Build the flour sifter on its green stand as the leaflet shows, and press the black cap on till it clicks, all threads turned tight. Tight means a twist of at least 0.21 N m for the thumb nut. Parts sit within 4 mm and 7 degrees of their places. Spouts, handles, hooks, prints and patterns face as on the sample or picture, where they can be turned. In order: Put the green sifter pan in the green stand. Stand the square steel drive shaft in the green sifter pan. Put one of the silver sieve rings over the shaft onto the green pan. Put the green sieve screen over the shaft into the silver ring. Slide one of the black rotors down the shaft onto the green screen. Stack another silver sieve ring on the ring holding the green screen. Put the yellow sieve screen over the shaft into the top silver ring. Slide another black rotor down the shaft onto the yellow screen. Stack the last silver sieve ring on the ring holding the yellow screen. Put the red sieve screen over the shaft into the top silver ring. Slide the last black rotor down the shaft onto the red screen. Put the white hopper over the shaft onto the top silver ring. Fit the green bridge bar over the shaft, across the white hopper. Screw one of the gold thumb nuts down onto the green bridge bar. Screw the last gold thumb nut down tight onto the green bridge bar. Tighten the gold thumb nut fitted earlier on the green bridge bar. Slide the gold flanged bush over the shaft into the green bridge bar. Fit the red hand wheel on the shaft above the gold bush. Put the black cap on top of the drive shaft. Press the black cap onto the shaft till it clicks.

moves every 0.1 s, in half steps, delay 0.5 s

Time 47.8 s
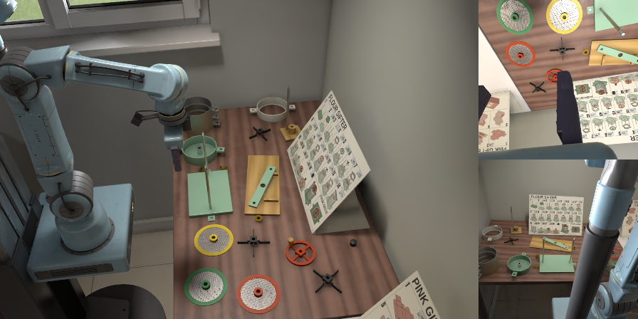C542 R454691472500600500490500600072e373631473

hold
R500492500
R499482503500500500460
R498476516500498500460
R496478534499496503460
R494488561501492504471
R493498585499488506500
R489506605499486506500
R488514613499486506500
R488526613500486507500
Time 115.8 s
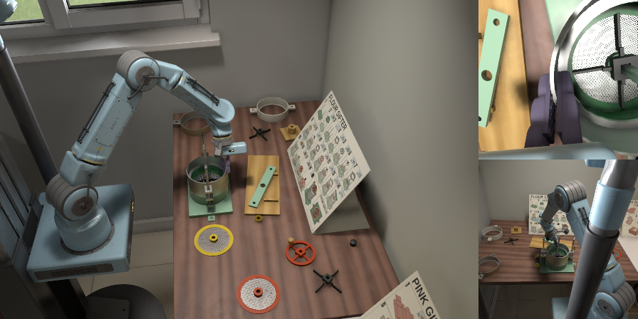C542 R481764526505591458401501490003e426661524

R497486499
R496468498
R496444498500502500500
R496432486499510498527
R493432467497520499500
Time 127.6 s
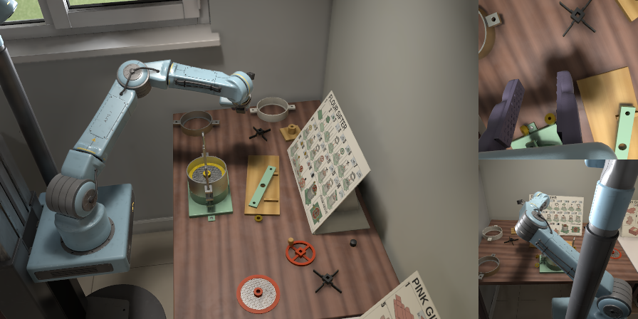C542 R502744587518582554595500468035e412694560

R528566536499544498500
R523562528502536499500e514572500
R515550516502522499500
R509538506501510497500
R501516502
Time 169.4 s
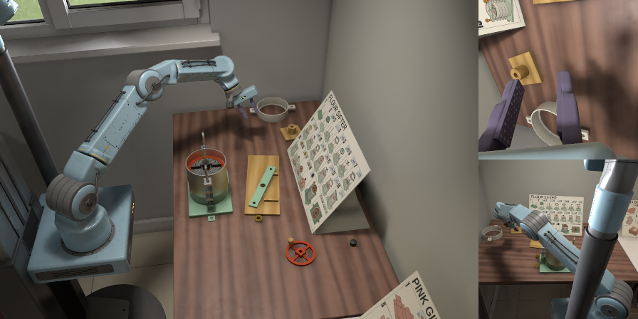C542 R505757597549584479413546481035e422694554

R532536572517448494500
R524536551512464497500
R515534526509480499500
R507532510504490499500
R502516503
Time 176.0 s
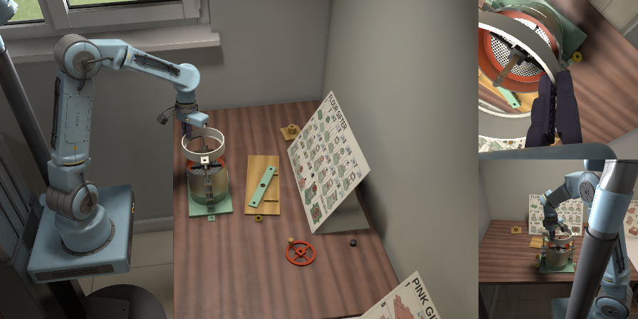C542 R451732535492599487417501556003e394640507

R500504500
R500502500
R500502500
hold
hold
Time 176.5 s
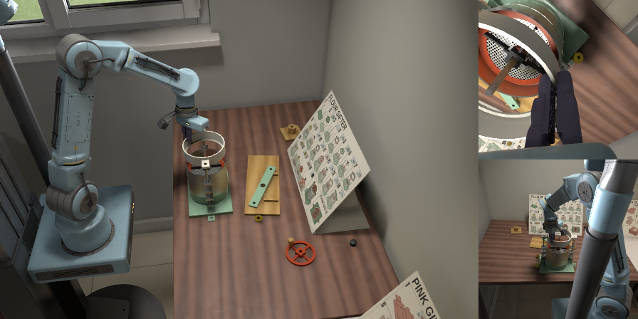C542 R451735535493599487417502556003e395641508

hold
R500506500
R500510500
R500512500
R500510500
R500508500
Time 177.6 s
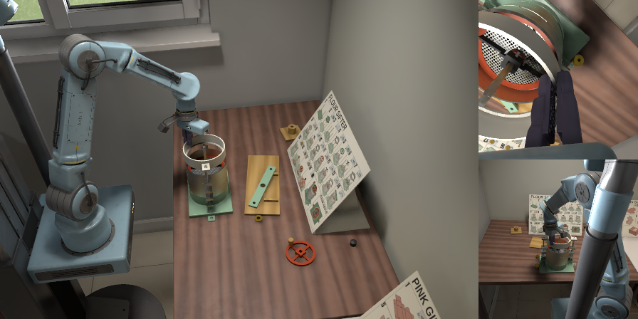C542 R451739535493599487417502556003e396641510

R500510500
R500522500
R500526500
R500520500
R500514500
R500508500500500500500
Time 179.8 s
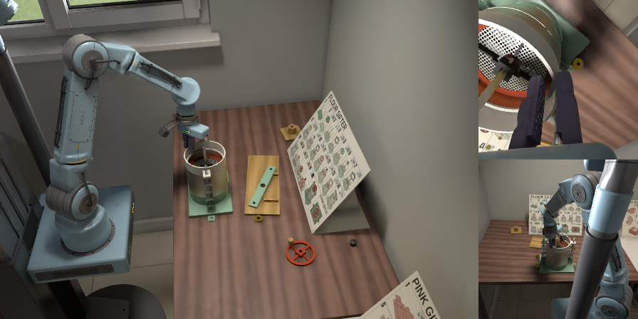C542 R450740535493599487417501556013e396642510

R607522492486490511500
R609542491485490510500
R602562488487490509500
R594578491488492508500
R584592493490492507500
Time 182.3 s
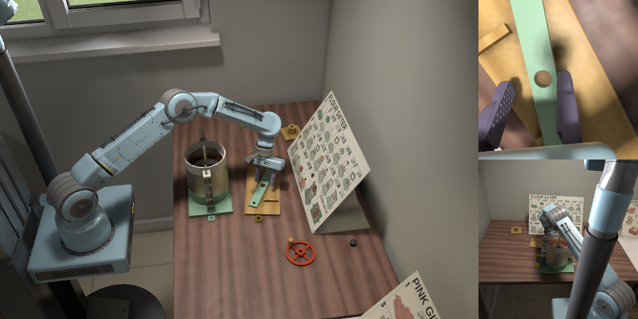C542 R509783531481590460408498540044e449700532

R500498500500500500460
R500498500500500500460
R500500500500500500460
R500500500500500500465
hold
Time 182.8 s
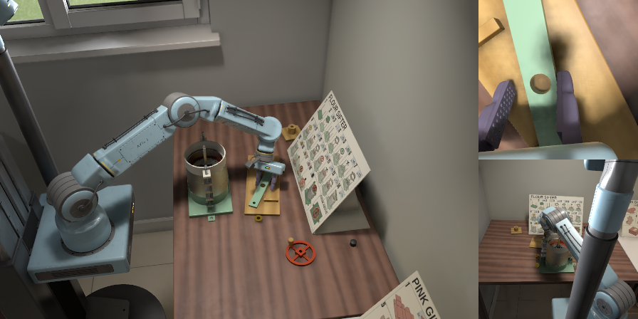C542 R509786531481590460408498540044e450702532

hold
hold
hold
R500488500
R500470500
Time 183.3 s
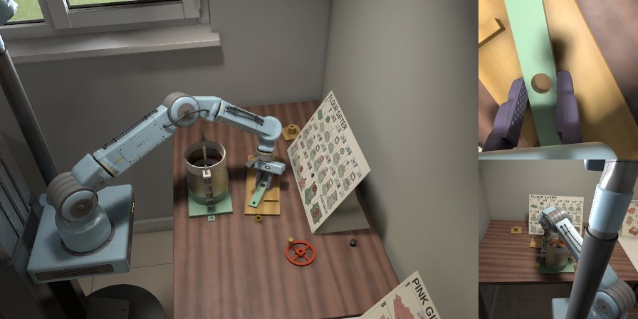C542 R509785531481590460408498540029e450702532

R494440499500498500500
R484416498498496501500
R467398497497490499500
R455392496497486499500
R447384496498484501500
R445384493498484501500e429410489
R441390493497482499500
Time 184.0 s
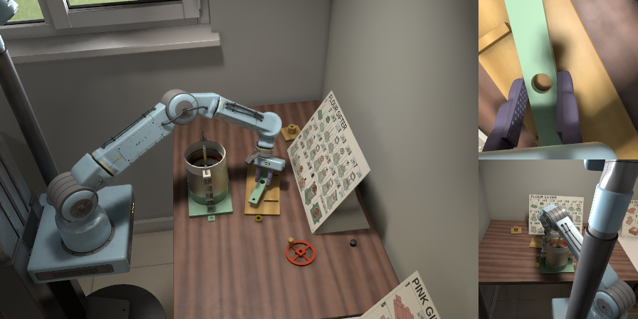C542 R508776530481590460408498539029e447693531

R432396494496480501500
R420406490496476501500
R408422491496472501500
R402446489496470501500
R404470491496470501500
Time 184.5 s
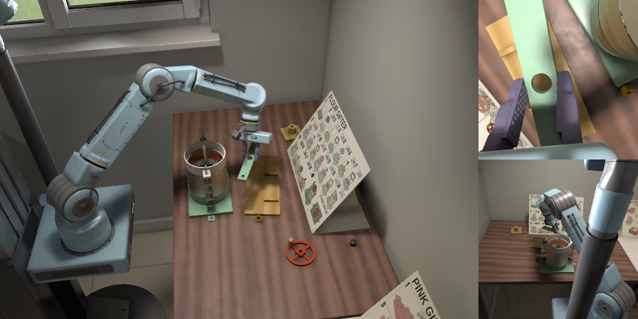C542 R495746529487589456404499526029e428667528

R422496494497476499500
R447516496497484499500
R473526499497490499500
R490526499
R497518499
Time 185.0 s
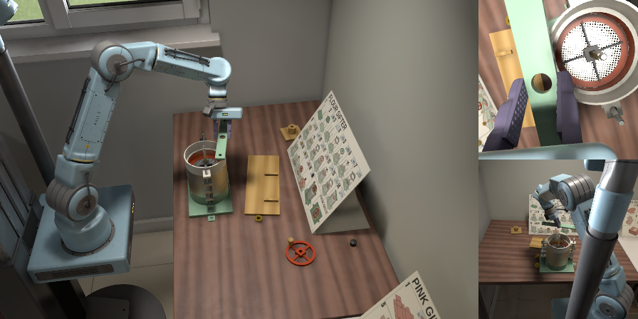C542 R471726526499587451400500502029e404647517

R500506500
hold
hold
R500506500
R500514500501500502500
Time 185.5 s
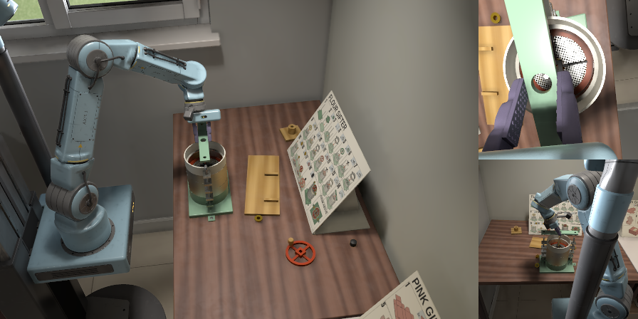C542 R461731525505586450400500490029e399645515

R500518500
R500516500
R500512500
R500508500
R500506500
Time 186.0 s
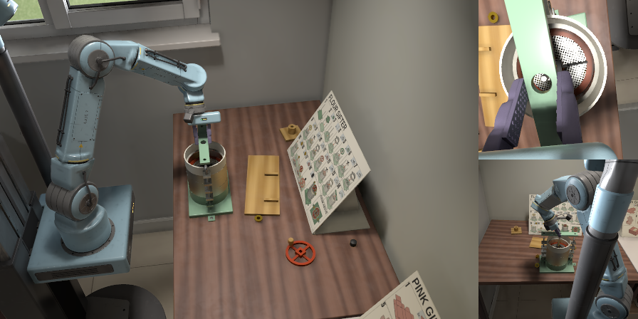C542 R461732525504587450400500491029e400645516

R498506501
R500506500
R500504500
hold
hold
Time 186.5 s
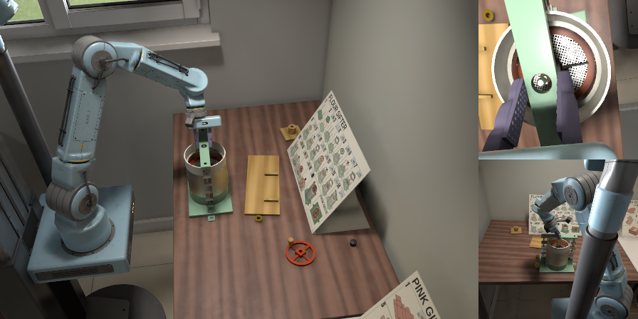C542 R461736525504587450400499491029e401646517

R500506500e497502509
R500512500
R499512503501500497500
R500510500
R500508500500500500500
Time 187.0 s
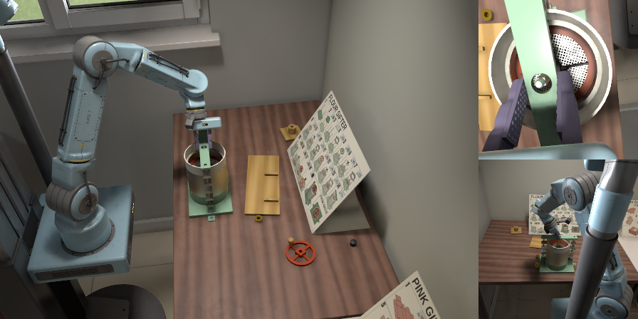C542 R461737525504587450400499491029e401646517

R500506500
hold
hold
hold
R500502500
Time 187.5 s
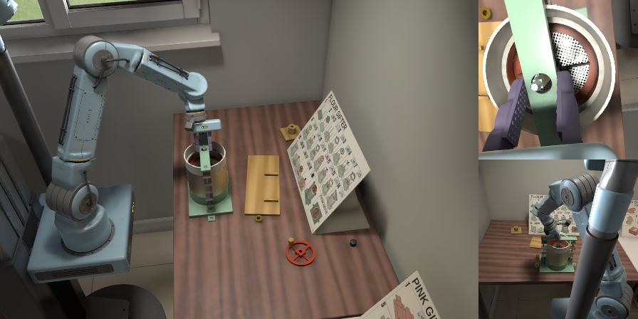C542 R461740525505587451400500490029e402647519

R500506500
R500508500
R500506500
hold
R500502500
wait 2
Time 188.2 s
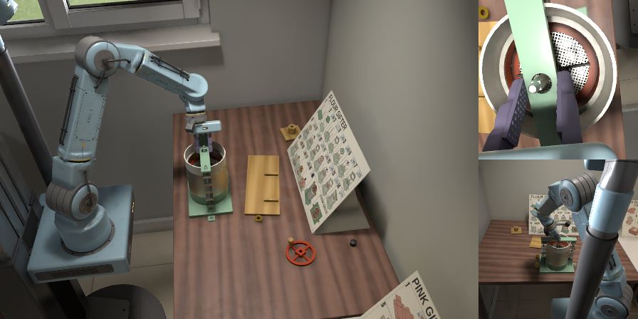C542 R461741525505587451400500491029e402648520

R500500500500500500510
hold
hold
hold
R500498500
R497490499
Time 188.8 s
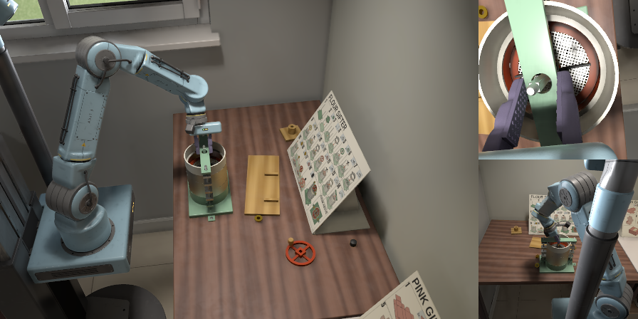C542 R461742525505587451400500491029e402648520

R497480499
R498460501
R502448506498502501495
R507454522496504501500
R514468543493508500500
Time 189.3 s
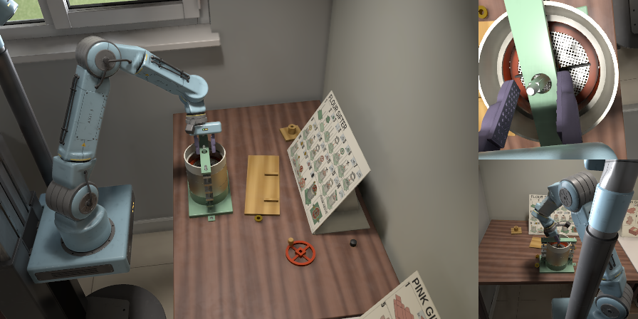C542 R461741525505587451400500491039e402647520

R524482570488512500500
R532492589484514501500
R535512601482516502500
R535532601483518504500
R530560583486514504500
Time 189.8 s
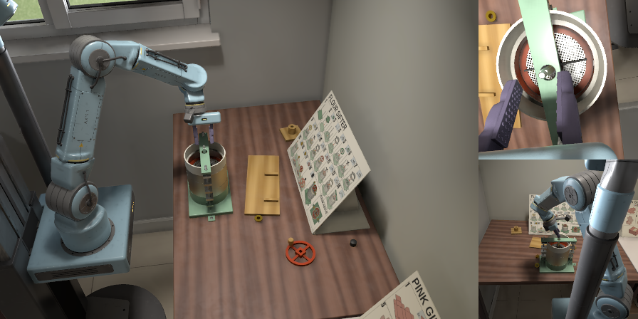C542 R462730529503586449400500493034e401647519

R524586566489512502500e542604573
R515604545493508500500
R509616532496504501500
R506618517498502501500
R504618509498502501500
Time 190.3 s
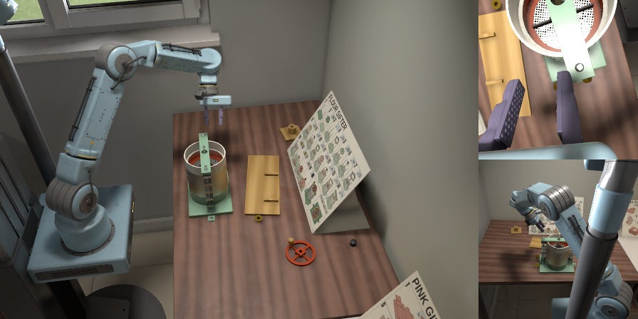C542 R471733554494578437400498508034e413669542

R502606503
R501586502
R498560501502500499500
R500538500
R502516499
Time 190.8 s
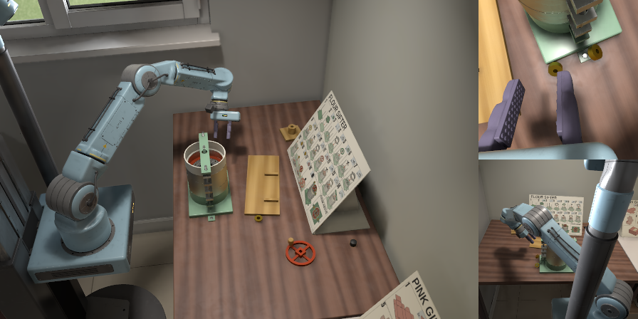C542 R474763564489574434401497513034e422692554

R500504500
hold
hold
R499510491
R500520481
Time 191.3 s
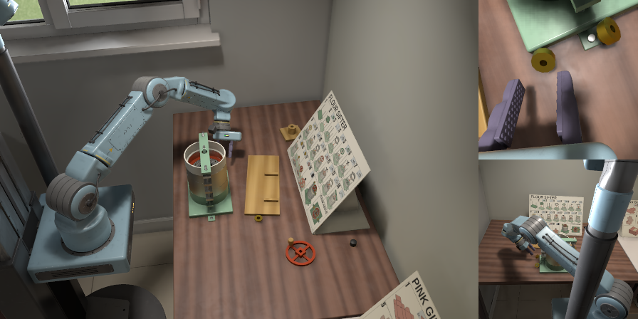C542 R474780564489574433401498513034e424701556

R498526475
R498528475
R500524478e499506503
R502516484
hold
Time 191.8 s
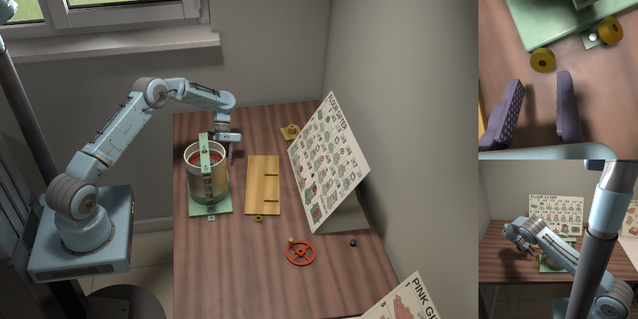C542 R474782563489574433401498513034e425701556

hold
hold
R500500500500500500465
hold
hold
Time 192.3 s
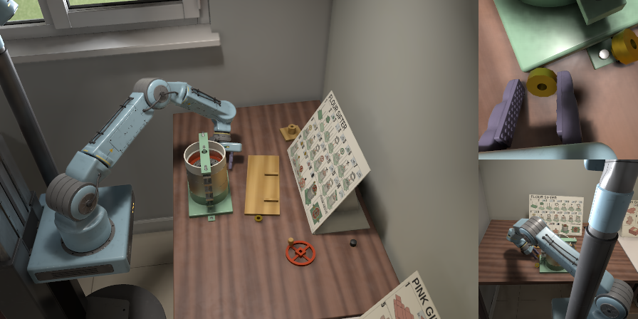C542 R474788557489574433401498513034e425702556

hold
hold
hold
hold
hold
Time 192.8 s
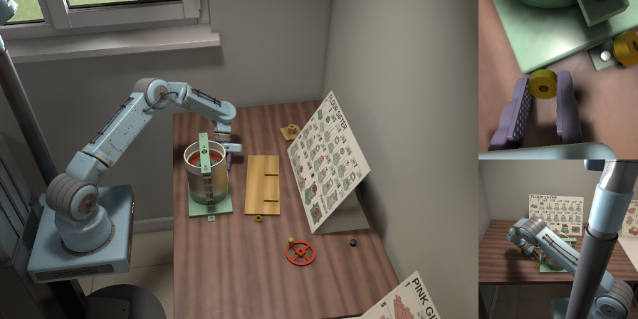C542 R474788557489574434401498513025e425701556

R500488500
R500472500
R500448500
R500426500
R500400500
R500388500
R499384496503496501500
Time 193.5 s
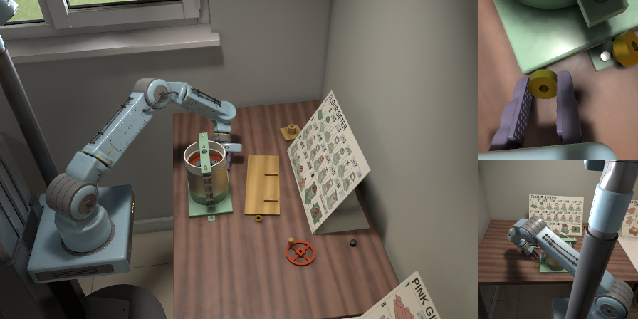C542 R474786557489574434401498513025e425699555

R500384486504490499500
R498388468510478501500
R498396453516468499500e450394435
R496406438522458500500
R493420431525450503500
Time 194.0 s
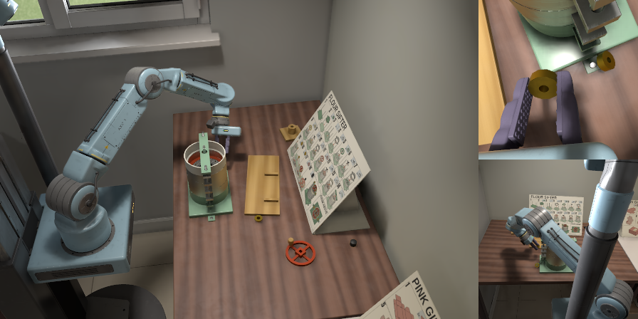C542 R474762557490574434401498513025e420683549

R494442428528448506500
R494460428528446510500
R491480427528446513500
R489494424526444514500
R488504427524446515500
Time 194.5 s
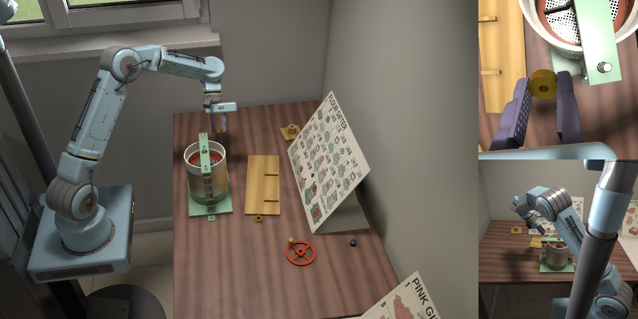C542 R473733545507584446401498483025e407654528

R489508428522446519500
R489510431519450521500
R487510432516452521500
R489510438513456520500
R491512446510460520500
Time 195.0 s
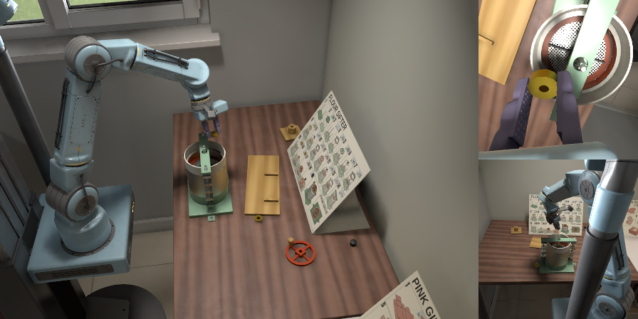C542 R470727524518595476424498435025e399638499

R494516461507470515500
R496520479503484508500
R497516492
hold
hold
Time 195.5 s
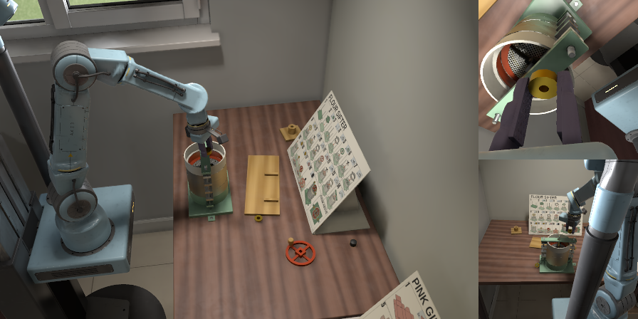C542 R467730506505600498460500408025e398636487

hold
R500500500
R500504500
R501508502
R501510502
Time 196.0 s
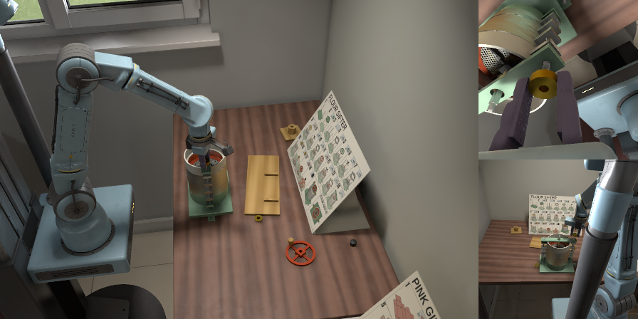C542 R466733502500600500470500405025e400637486

R500508500500498500500
R500506500
R500506500
hold
R500504500
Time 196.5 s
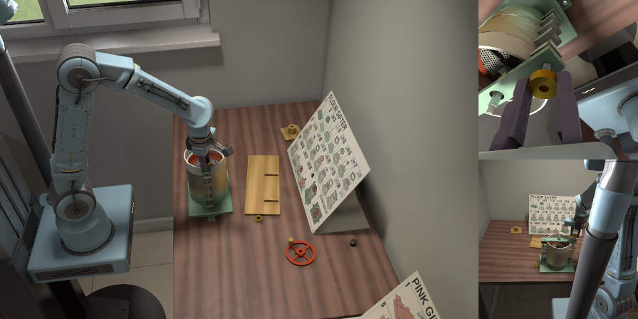C542 R466735502500600500470500405025e401637487

hold
hold
hold
R500502500
R500508500
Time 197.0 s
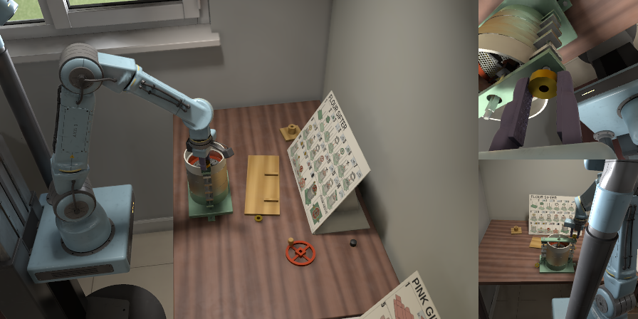C542 R466736502500600500471500404025e402637487

R500510500
R500508500500506500500e502502511
R496504501500528500500
R495502503500554500500
R493500504500578500500
R494500506500592500500
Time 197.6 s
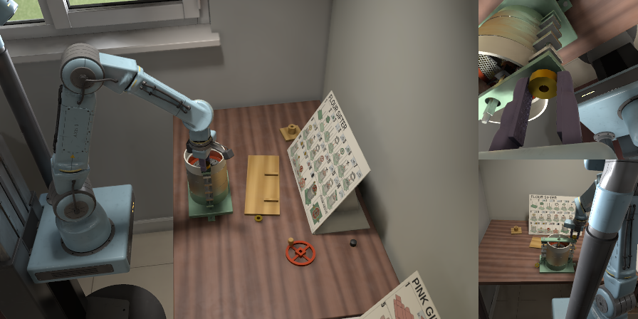C542 R466738502500600500471500404025e403638487

R494500509500598500500
R497500509500596500500
R498500511500600500500
R499500510500604500500
R502500511500604500500e496504524
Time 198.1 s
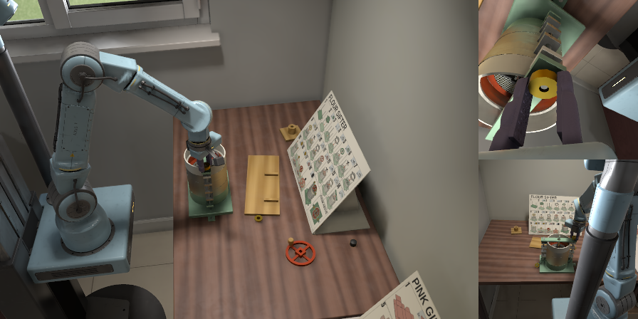C542 R464738503500600500424500435025e402638490

R504500509500602500500e497506528
R505500508500602500500
R507500507500606500500
R509500506500608500500
R510500505500608500500
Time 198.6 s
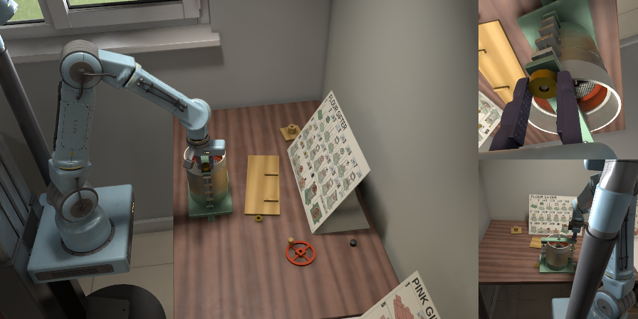C542 R464738506500600500403500525025e400638495

R511500502500608500500e502512537
R512500500500608500500e500514540
R511500498500608500500e500514540
R511500495500608500500e503516541
R510500493500610500500e502518544
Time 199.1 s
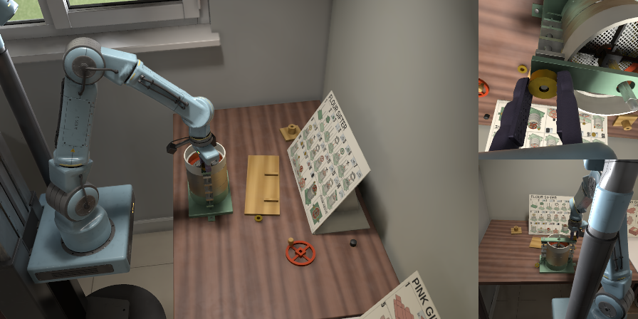C542 R466738508500600500469500595025e400640502

R507500493500606500500e502520547
R505500490500608500500e501524552
R502500489500608500500
R502500489500608500500
R500500488500608500500
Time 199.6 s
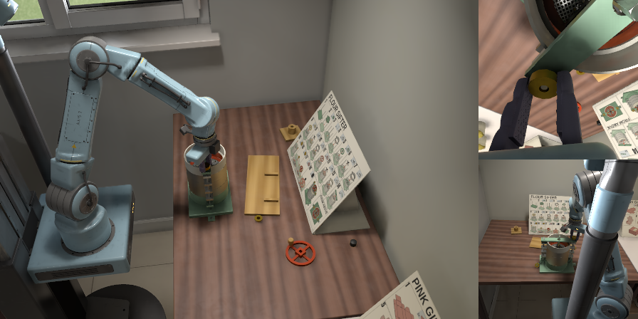C542 R469738507500600501567500575025e400644513

R498500489500606500500
R495500489500608500500
R493500490500608500500e506556568
R491502494500606500500
R490502495498608501500
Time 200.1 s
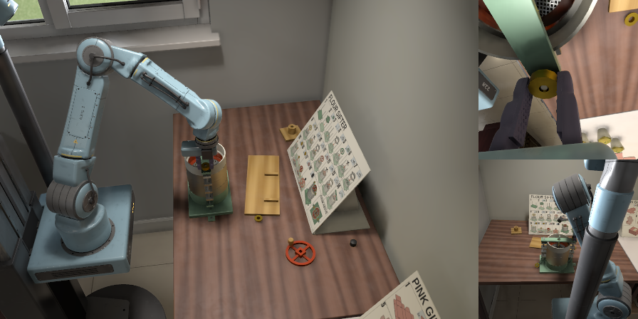C542 R470738504500600501598500481025e401652528

R489502498498610501500
R489502498500608500500
R488502500500606500500
R489502502498610501500
R492502505498608501500
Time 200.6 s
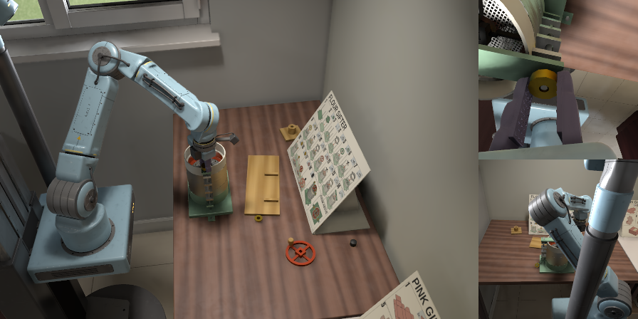C542 R468739502500600501534501406025e402667545

R493502507497600499500
R494502506497582499500
R498502504498556501500
R498502501500526500500
hold
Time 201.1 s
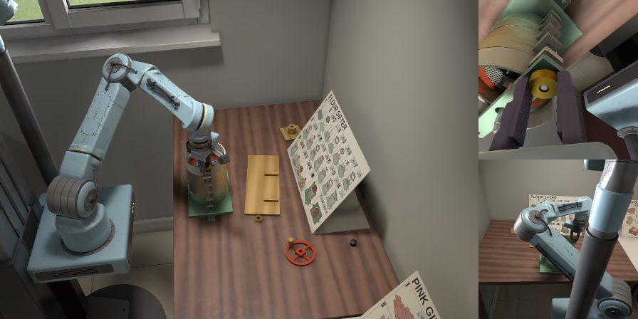C542 R465739503500600502436501423025e406686558

hold
R502502499500500500510
R502502499500500500509
hold
hold
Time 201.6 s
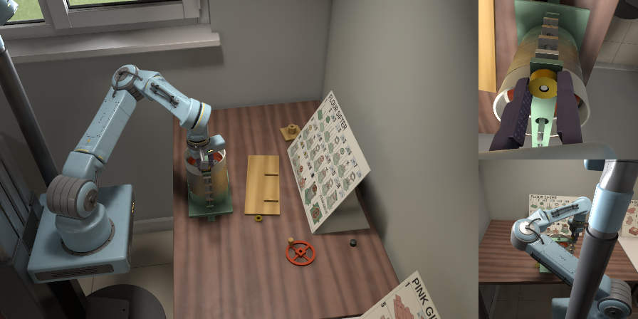C542 R464739504500600501409501458025e408695562

R501500497500486500500
R500500493500460500500
R501500490500430500500
R505500490500404500500
R511500491500390500500
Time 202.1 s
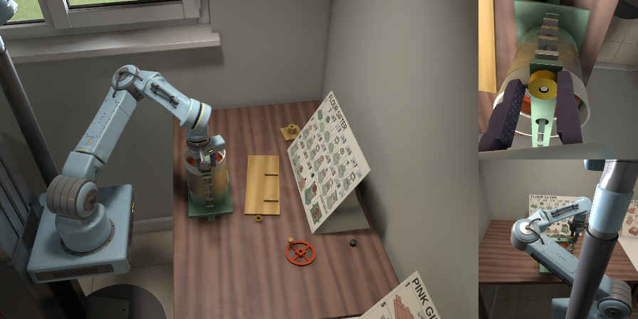C542 R464739504500600501409501458034e408696562

R515500493500388500500
R515498497500386500500
R516498502500386500500
R515500505500386500500
R514500507500386500500
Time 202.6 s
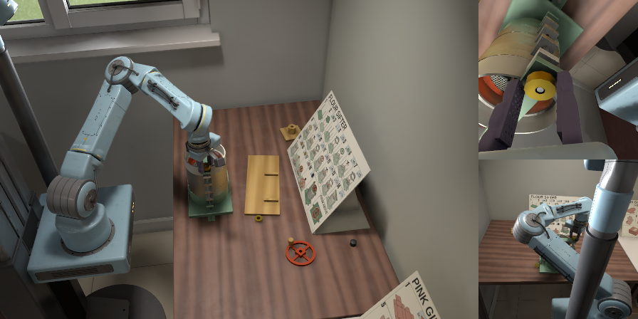C542 R465739501500600501458501409034e405682556

R513498508500388500500
R510498512500388500500
R507500515500386500500
R503500515500386500500
R500500514501386502500
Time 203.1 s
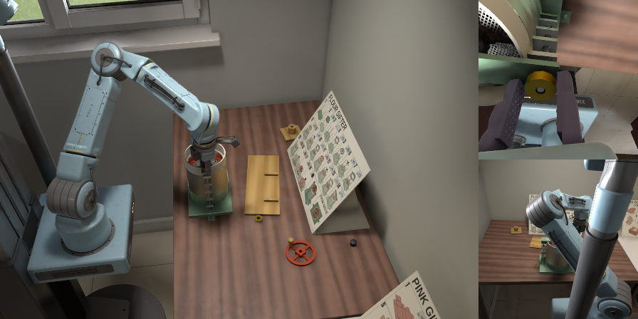C542 R469739502500600500563501422034e402662540

R495500515501388502500
R493500514500388500500
R490498514500386500500
R489498509500388500500e497480454
R487500506500386500500e495484460
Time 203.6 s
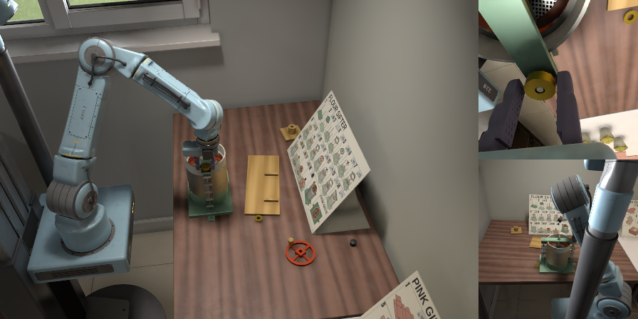C542 R471739506500600500598500519034e402649522

R483500504500386500500e495484460
R484500501500386500500e497484459
R484500498500386500500e497488462
R487500494500390500500e497490466
R487500492500392500500e496490469
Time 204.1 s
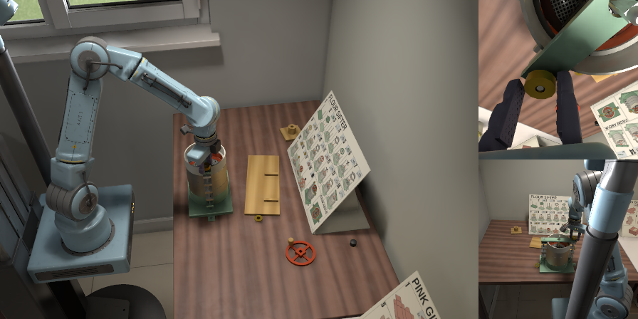C542 R468739509500600500529500596034e401642508

R491500489500396500500e499492472
R492500488500396500500e500494474
R494500487500400500500e499496477
R496500486500400500500e501496480
R500500486500400500500e502498482
